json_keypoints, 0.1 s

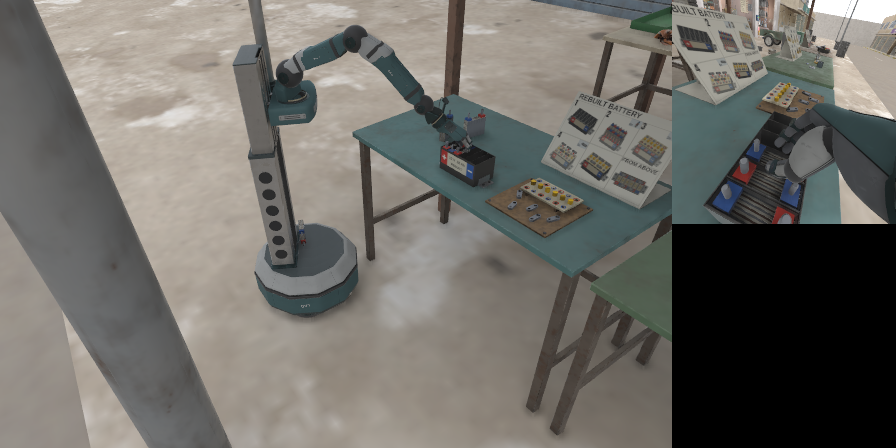R 740 -275 960, 43 26 -86, 52 -85 0, 23, tips 16 26 125, 21 63 125, 4 64 126. Base. Camera 293 -1965 1919, -4 79 -61, 100 -1 -9
{"arm": {"points": [688.2, -306.4, 1063.9, 729.1, -256.5, 960.4, 751.5, -293.2, 960.5], "thumb": [15.7, 25.8, 124.6], "index": [21.3, 63.4, 125.4], "middle": [4.1, 64.1, 125.7]}, "base": [0.0, 0.0, 0.000]}

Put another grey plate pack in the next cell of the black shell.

{"arm": {"points": [688.2, -305.2, 1063.5, 725.2, -249.3, 960.0, 754.9, -298.2, 960.0], "thumb": [15.6, 17.7, 124.2], "index": [21.8, 73.4, 125.5], "middle": [4.1, 73.8, 125.6]}}
